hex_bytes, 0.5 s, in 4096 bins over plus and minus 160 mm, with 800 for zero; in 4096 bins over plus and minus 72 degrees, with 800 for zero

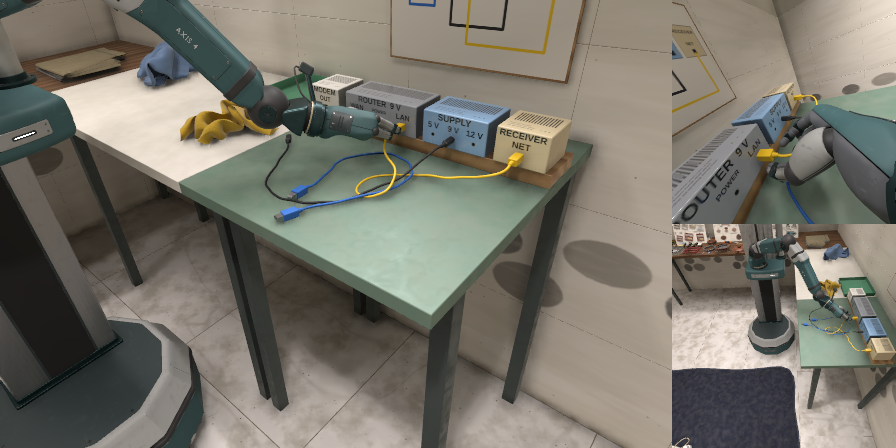R 75 356 846, 62 46 64, 73 -3 -68, 17, tips 15 25 124, 15 71 125, 7 43 71. Base. Camera 417, -4 56 83, 100 7 0

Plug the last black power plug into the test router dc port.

8B981856E7D1801811D158008008007FC7F28038037F8811800800800
